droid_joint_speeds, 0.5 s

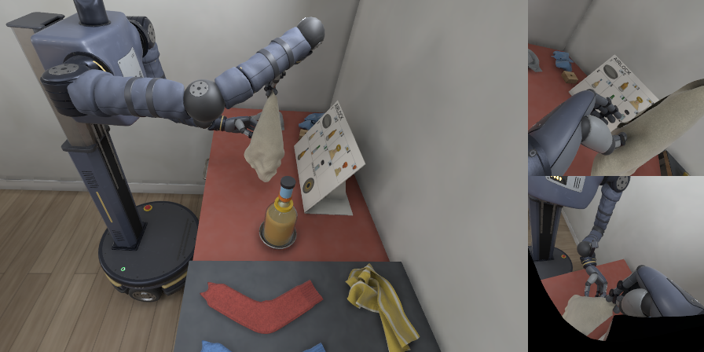R joints 93 12 -64 52 115 -108 -76, 560 -45 1178, 0 0 -100, -61 79 0, 0, tips 16 55 121, 25 49 125, 5 37 119, -10 43 56, -22 42 51. L joints 5 10 -43 114 -49 -52 139, 534 8 976, 75 -64 -18, -65 -76 0, 26, tips 15 -27 124, 21 -67 126, 4 -67 126, -12 -68 121, -28 -70 109. Torso joints 728. Base. Camera 508 -848 1572, 5 72 -69, 100 0 8

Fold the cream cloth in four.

[0.00, 0.00, 0.00, 0.00, 0.00, 0.00, 0.00, 1.00, 0.000, 0.000, 0.000, 0.000, 0.000, 0.000, 0.000, 0.000, 0.000, 0.000, 0.000, 0.000, 0.000, 0.000, 0.000, 0.02, -0.04, -0.01, -0.04, -0.02, 0.00, 0.00, 0.73, 0.000, 0.000, 0.000, 0.000, 0.000, 0.000, 0.000, 0.000, 0.000, 0.000, 0.000, 0.000, 0.000, 0.000, 0.000, 0.000, 0.000, 0.000, 0.000]
